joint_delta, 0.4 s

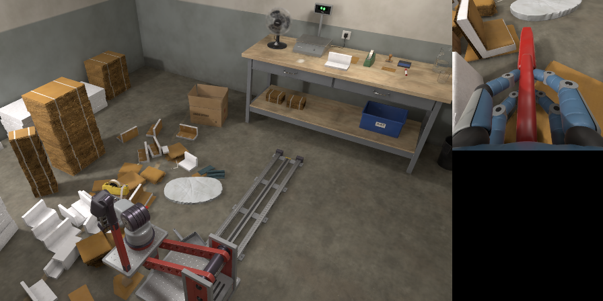R joints 13 104 63 92 -56 75, 769 -324 66, -9 -83 -55, -99 10 0, 15, tips 19 -16 146, 18 15 146, -18 4 145, -18 -5 146. Torso joints 26. Base. Camera -799 861 2169, 39 -69 -61, -87 -50 0

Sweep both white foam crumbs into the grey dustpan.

R533505559363503577485t500529485i499458471m500463470r500538471 B500500500
